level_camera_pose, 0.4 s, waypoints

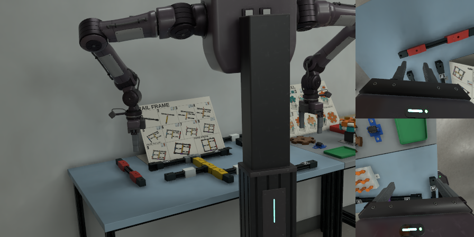R 570 451 1731, 0 100 0, 36 0 -93, 110. L -198 451 1581, 0 100 0, -2 0 100, 44. Base. Camera 602, -1 21 98, 100 6 0
R643613683500600500536500407110 L451613645500600500498500600044 B500500500

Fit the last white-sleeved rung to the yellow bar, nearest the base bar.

R643613683500600501536500407110 B504474565
